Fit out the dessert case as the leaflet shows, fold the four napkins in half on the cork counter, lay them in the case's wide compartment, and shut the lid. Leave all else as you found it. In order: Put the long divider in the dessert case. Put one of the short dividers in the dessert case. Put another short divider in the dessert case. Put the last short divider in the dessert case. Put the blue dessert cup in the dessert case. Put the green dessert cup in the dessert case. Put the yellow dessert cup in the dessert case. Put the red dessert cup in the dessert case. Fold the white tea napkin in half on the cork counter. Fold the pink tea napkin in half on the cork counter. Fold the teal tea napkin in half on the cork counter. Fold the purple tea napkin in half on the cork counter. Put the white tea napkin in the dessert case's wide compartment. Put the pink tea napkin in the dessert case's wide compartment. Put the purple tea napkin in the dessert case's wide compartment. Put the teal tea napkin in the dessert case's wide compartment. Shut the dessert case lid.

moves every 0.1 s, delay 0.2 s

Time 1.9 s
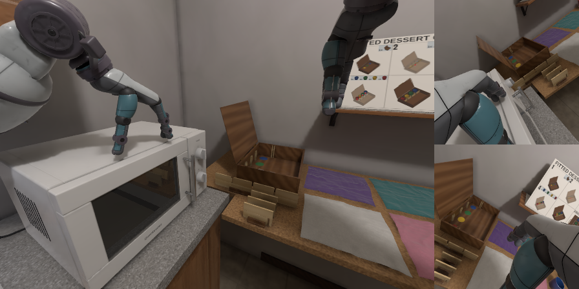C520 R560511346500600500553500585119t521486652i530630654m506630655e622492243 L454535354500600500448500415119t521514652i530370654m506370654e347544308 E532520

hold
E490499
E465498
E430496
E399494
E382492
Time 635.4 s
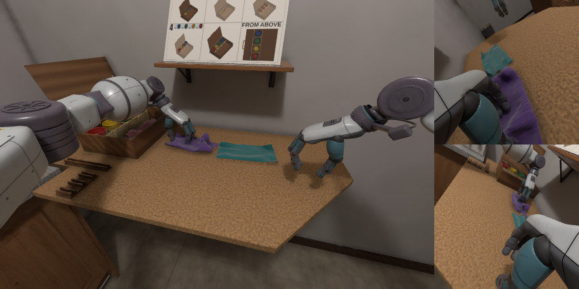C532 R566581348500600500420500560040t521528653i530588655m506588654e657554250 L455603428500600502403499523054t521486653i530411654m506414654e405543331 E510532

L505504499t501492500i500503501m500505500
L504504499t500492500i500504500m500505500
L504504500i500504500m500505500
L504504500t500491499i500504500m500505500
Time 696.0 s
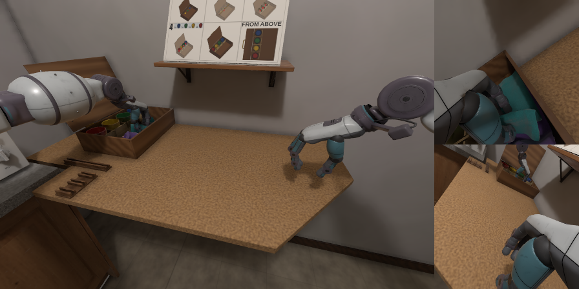C532 R566581348500600500420500560040t521528653i530588655m506588654e657554250 L406595442498600501477500403027t521466653i530418654m506419654e366536308 E510532

L502499508
L502500509
L502502509
L502505508
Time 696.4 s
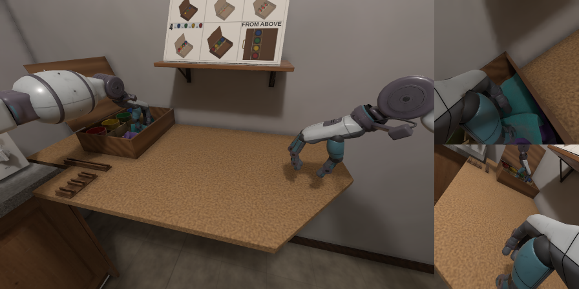C532 R566581348500600500420500560040t521528653i530588655m506588654e657554250 L406595444498600501477500403027t521466653i530419654m506419654e368536310 E510532

L502506507
L501507505
L501507503
L500507502
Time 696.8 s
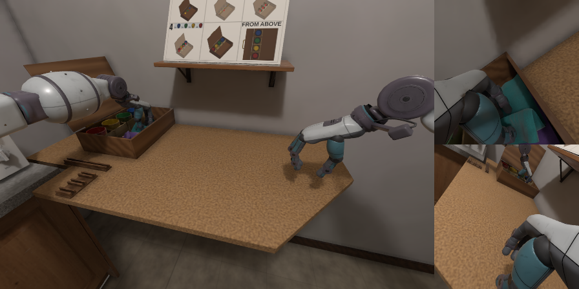C532 R566581348500600500420500560040t521528653i530588655m506588654e657554250 L407596448498600500477500403027t521466653i530419654m506419654e372537313 E510532

L500506501t500498500i500501500e501500501
Lt501495499i500503499m500502499e500499500
Lt501493499i500505499
hold
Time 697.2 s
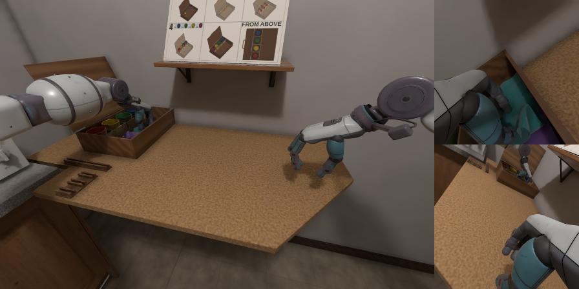C532 R566581348500600500420500560040t521528653i530588655m506588654e657554250 L407599449498600500477500403027t521466653i530419654m506419654e373538314 E510532

Li500502500m500501500
Lt500499500
Lt499501500i500499500
L500501500t499502501
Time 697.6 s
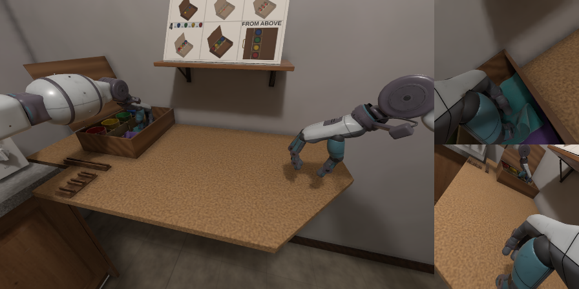C532 R566580348500600500420500560040t521528653i530588655m506588654e657553250 L407599449498600501477500403017t522459652i530423654m506421653e373538313 E510532

Lt499503501i500499501m500500501
L500502500i500499501
L500502500
L500503500m500501500
hold
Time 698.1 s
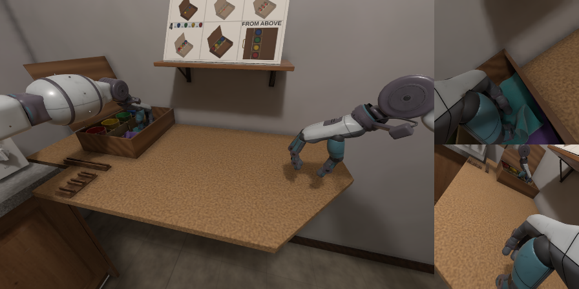C532 R566580348500600500420500560040t521528653i530588655m506588654e657553250 L407599449498600501477500403020t521461653i530422654m506421654e373538313 E510532

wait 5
Lt500502500i500499500m500499500
L500502498t500512502i500489502m500489502
L499502497t500528502i500473502m500473502
L499502497t500537501i500470501m500468501
L498503497t500533499i500468498m500475499
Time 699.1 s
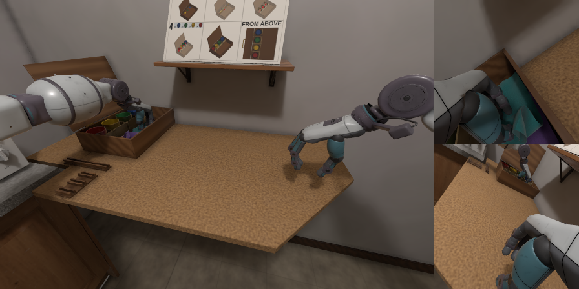C532 R566580348500600500420500560040t521528653i530588655m506588654e657554250 L407600449498600501477500403023t521463653i530420655m506419655e373538313 E510532

L499503497t500523497i500476496m500479497
L499502497500500500500t500515497i500483496m500485497
L499501497m500488498
L498501497i500502501
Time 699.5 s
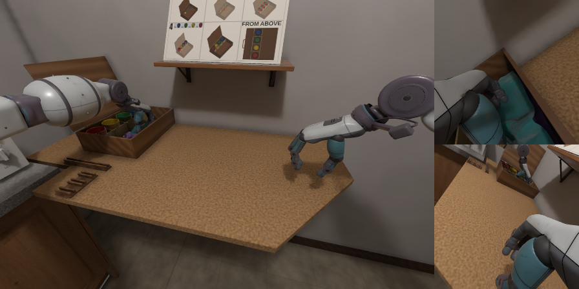C532 R566580348500600500420500560040t521528653i530588655m506588654e657554250 L407600447498600501477501403090t521498654i530387655m506389655e371538312 E510532

L499501496t500493501i500510502m500503501
L499501496t500485503i500513503m500508502
L499501497t501480503i500513502m500510502
L499502497501500500500t501484502i500510501m500508501
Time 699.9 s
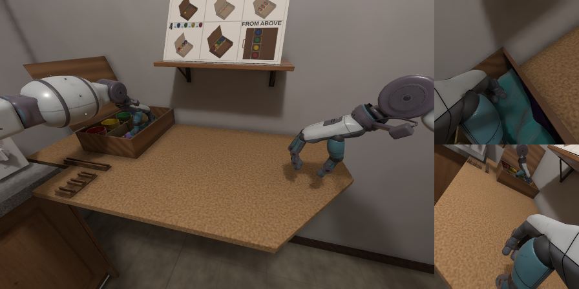C532 R566580348500600500420500560040t521528653i530588655m506588654e657553250 L407600446498600501477501403110t521508652i530379654m506376653e369538311 E510532

L499502497t500491500i500505500
L499502497t500497500m500503500
L499503498m500503500
L499502498t500501500
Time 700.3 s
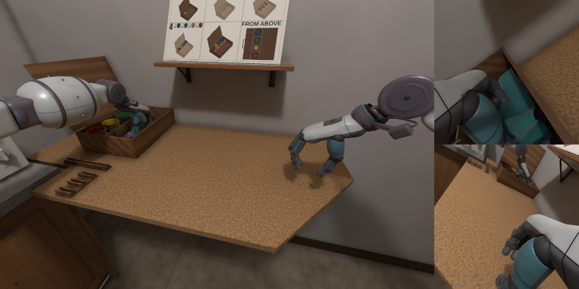C532 R566580348500600500420500560040t521528653i530588655m506588654e657554250 L406600445498600502477501403081t521491654i530393655m506386655e368538310 E510532

L499502497t500502500i500499500
L499502496t500503499
L498502496t500503499
L499502497t500503499
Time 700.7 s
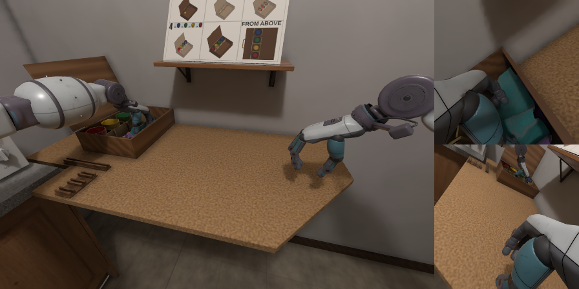C532 R566581348500600500420500560040t521528653i530588655m506588654e657554250 L406600443498600502477501403080t521490654i530392655m506388655e367538309 E510532

L499501497t500502500
L499501497
L498502497
L498502497501500499500
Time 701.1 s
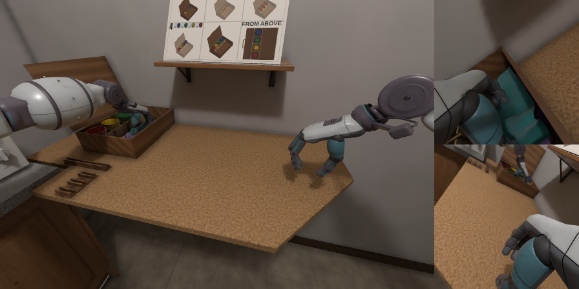C532 R566580348500600500420500560040t521528653i530588655m506588654e657554250 L406600442498600502477502403083t521493653i530391655m506388655e365538307 E510532

L499502496
L499502497
hold
L499502500
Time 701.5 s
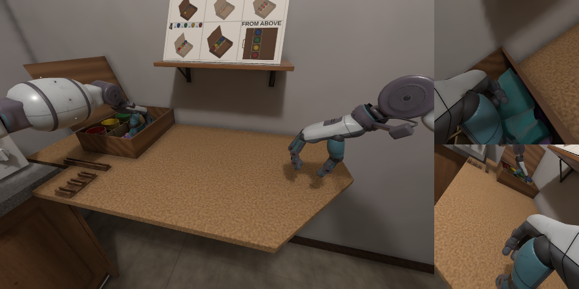C532 R566580348500600500420500560040t521528653i530588655m506588654e657553250 L405600441499600503477502403083t521493654i530391655m506388655e363538306 E510532

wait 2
L500500500500500500500
L500498500
L500495500t500502500i500499500
L500488499t500502500i500498500
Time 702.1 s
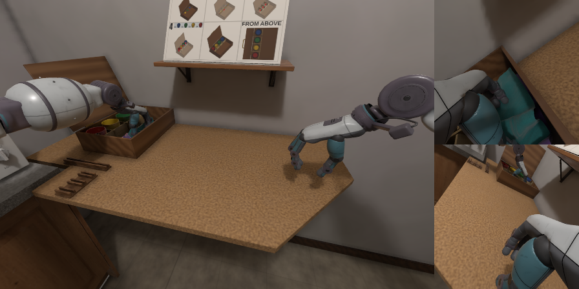C532 R566580348500600500420500560040t521528653i530588655m506588654e657554250 L405600440499600502477502403083t521493654i530391655m506388655e363538306 E510532

L499481497
L499476494499500501500
L498475493m500502500
L498473491t501497500i500503500m500505500
